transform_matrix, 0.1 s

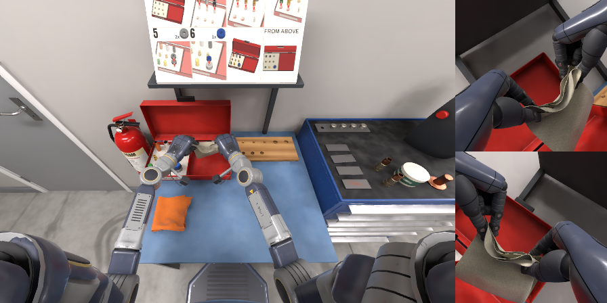R 580 46 1020, 65 34 -68, 60 32 74, 0, tips 15 39 126, 17 53 126, 6 45 67, -10 42 60, -21 40 54. L 574 136 1019, 65 -34 -68, -61 31 -73, 0, tips 15 -39 126, 17 -54 126, 6 -45 63, -10 -43 56, -22 -42 51. Base. Head 0 52. Camera 107 1 1571, 62 0 -79, 0 -100 0
right matrix: -0.466 0.599 0.651 0.580 0.885 0.315 0.343 0.046 0.000 0.736 -0.677 1.020; gripper: 0.000; thumb: 0.015 0.039 0.126; index: 0.017 0.053 0.126; middle: 0.006 0.045 0.067; ring: -0.010 0.042 0.060; little: -0.021 0.040 0.054
left matrix: -0.454 -0.607 0.652 0.574 -0.891 0.306 -0.336 0.136 0.004 -0.733 -0.680 1.019; gripper: 0.000; thumb: 0.015 -0.039 0.126; index: 0.017 -0.054 0.126; middle: 0.006 -0.045 0.063; ring: -0.010 -0.043 0.056; little: -0.022 -0.042 0.051
base: 0.000 0.000 0.000
head: -0.001 0.907

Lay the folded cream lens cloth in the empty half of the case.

right matrix: -0.457 0.607 0.650 0.603 0.889 0.316 0.331 0.046 -0.005 0.729 -0.684 1.015; thumb: 0.016 0.049 0.123; index: 0.018 0.043 0.123; little: -0.022 0.041 0.053
left matrix: -0.447 -0.611 0.654 0.599 -0.895 0.306 -0.325 0.137 -0.002 -0.730 -0.684 1.014; thumb: 0.017 -0.059 0.120; index: 0.019 -0.040 0.122; ring: -0.010 -0.044 0.055
